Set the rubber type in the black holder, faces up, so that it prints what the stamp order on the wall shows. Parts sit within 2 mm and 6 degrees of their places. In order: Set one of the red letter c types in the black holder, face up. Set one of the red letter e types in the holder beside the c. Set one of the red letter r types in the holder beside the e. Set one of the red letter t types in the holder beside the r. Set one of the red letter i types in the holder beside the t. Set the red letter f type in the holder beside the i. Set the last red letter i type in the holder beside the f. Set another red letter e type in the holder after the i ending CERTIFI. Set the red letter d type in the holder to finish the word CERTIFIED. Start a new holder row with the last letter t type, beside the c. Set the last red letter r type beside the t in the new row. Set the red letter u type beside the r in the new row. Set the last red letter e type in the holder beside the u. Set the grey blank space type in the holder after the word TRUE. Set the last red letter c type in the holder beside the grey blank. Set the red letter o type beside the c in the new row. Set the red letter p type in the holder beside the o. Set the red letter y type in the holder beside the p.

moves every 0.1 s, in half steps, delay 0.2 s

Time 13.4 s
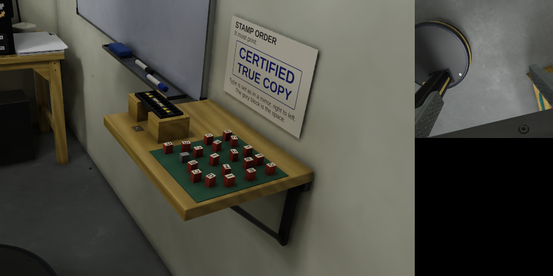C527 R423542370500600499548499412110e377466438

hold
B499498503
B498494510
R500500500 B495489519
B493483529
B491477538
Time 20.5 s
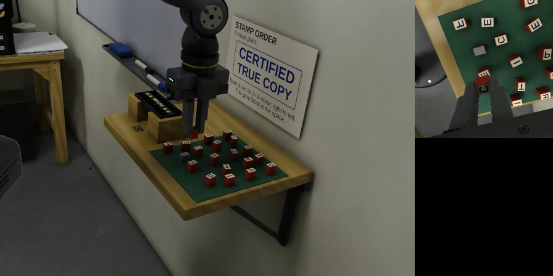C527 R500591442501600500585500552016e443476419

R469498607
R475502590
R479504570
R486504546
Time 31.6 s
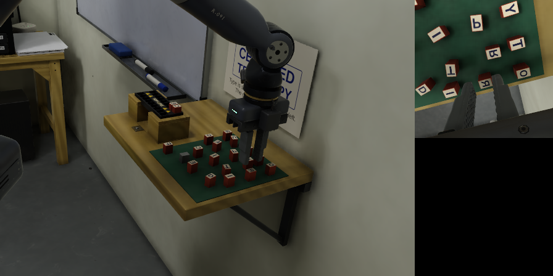C527 R530603435500600500585500553023e464494419

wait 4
R497498501
hold
hold
hold
R498514499
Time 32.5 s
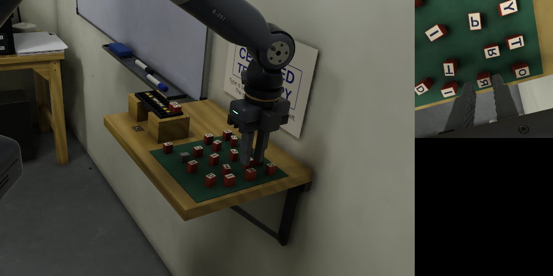C527 R531603435501600500585499553023e464495419

R497530497
R497532497
R498522499
R500512500
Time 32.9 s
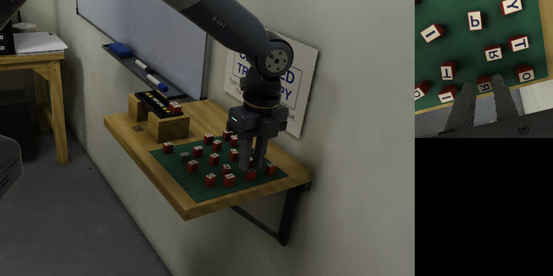C527 R530608434500600500585500553023e465496419

R498506499500500500477
hold
hold
hold
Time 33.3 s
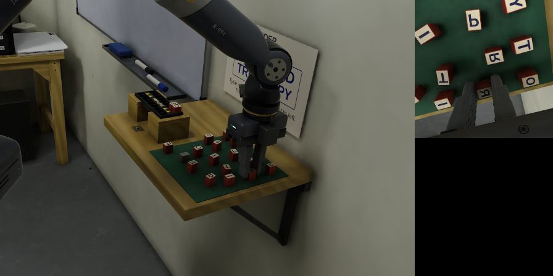C527 R531610434501600500585500553018e467498419

R500496500
R500484500
R497468501
R490444508
R479428521
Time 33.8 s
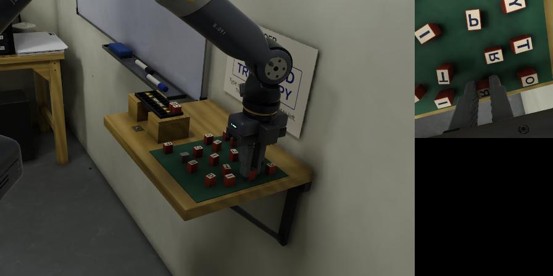C527 R531609434501600500585500553016e466498419

R456428548
R432444572
R418462588
R415480591
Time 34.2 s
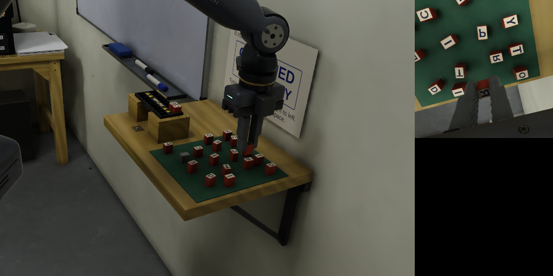C527 R526596439501600500585499553016e459489420

R414492593
R413498595
R418502588
R421502583
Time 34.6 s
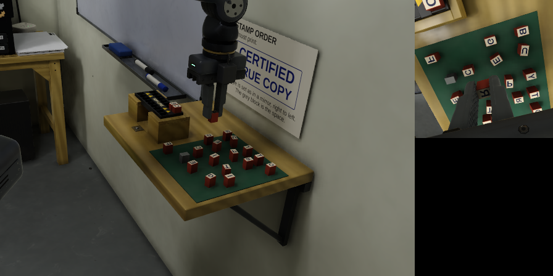C527 R508590460501600500585499553016e447481429

R435500567
R452500553
R466500535
R479500521
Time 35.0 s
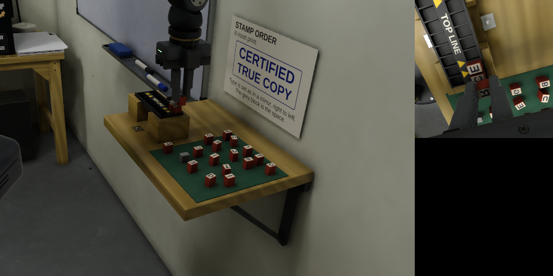C527 R491591477501600500585499553016e439480437

R491498509
hold
hold
hold
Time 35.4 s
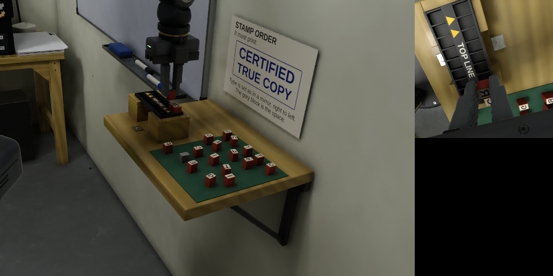C527 R486591483501600500585499553016e437479439

hold
R499500497
R500500496
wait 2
R500498500
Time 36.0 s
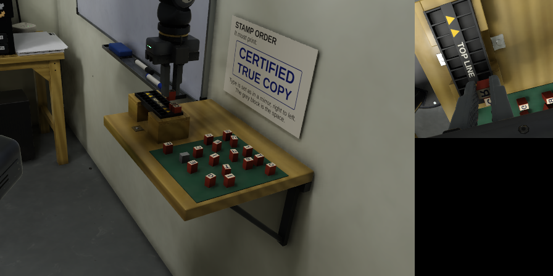C527 R486591483501600500585499553016e437479439

hold
R498502499
R498512499
R497522501
R499524502
R500520500
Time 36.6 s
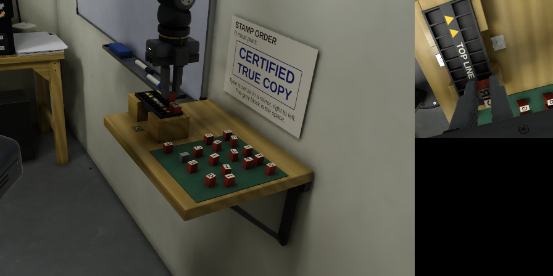C527 R486593483501600500585499553016e437480440

R499514497
R499510497
hold
hold
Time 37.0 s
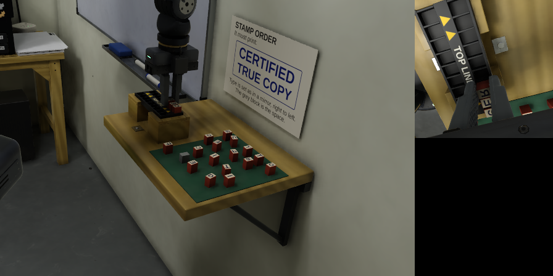C527 R486597483501600500585499553016e439482441

hold
R500500500500500500510
R500500500500500500507
hold
hold
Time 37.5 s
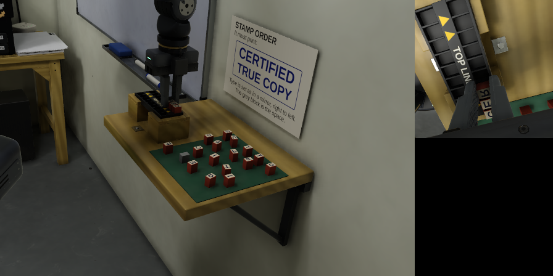C527 R486597483501600500585499553016e439482441

R498490499
R498476499
R508464488500510500500
R521454468500528500500
